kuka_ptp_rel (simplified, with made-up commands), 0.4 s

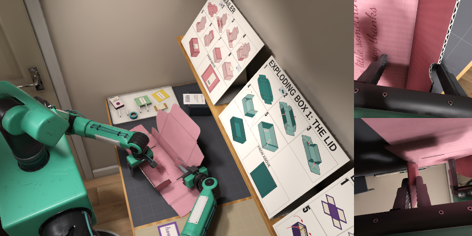R joints 37 11 -53 65 103 -59 95, 581 97 41, -14 91 -38, -99 -15 1, 12. L joints 16 35 -45 117 35 -101 -31, 410 185 14, 0 1 -100, -99 -12 -1, 90. Torso joints 732. Base. Camera 141 -590 1335, 32 56 -76, 89 -46 4

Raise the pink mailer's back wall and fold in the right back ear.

R: PTP_REL {A1 -0.28, A2 0.17, A3 -0.02, A4 0.28, A5 -0.06, A6 0.04, A7 -0.05}
R: GRIP(0.0)
L: GRIP(90.1)
